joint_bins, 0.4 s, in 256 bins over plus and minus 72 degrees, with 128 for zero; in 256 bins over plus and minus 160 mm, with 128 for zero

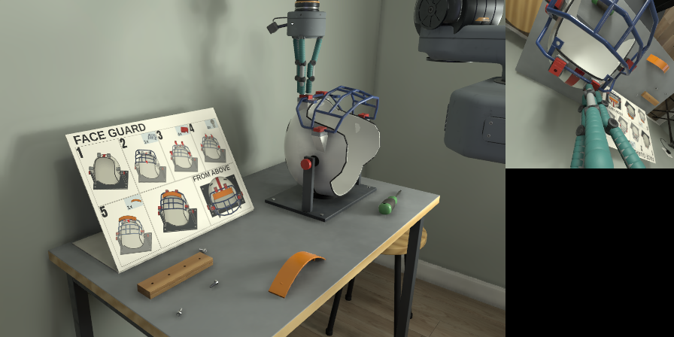R joints 9 16 49 62 -23 82 53, 642 -218 316, 0 0 -100, -98 20 0, 13. Torso joints 843. Camera -15 760 472, 62 -72 -31, -76 -65 0

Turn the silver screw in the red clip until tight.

139 113 125 133 129 124 44 26 128
